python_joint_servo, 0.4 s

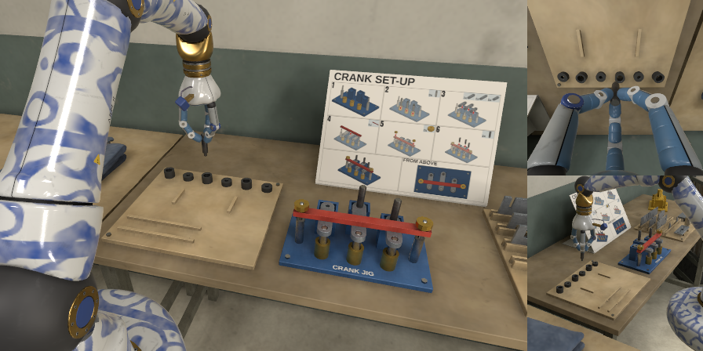R joints -6 38 -1 73 1 69 -55, 610 54 148, 0 0 -100, 50 87 0, 8, tips 0 -12 146, 11 6 145, -11 6 145. Torso joints 512. Base. Camera -106 -269 537, 81 20 -54, 24 -97 0
arm.servo_j([-0.110, 0.670, -0.022, 1.269, 0.015, 1.203, -0.961])
arm.gripper.move(0.008)
arm.move_thumb(0.000, -0.012, 0.146)
arm.move_index(0.011, 0.006, 0.145)
arm.move_middle(-0.011, 0.006, 0.145)
torso.move(0.512)
base.move(0.000, 0.000, 0.000)

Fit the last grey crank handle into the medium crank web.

arm.servo_j([0.073, 0.557, -0.037, 1.453, 0.019, 1.136, -1.160])
arm.gripper.move(0.000)
arm.move_thumb(0.000, 0.000, 0.140)
arm.move_index(-0.004, -0.002, 0.137)
arm.move_middle(0.004, -0.002, 0.137)
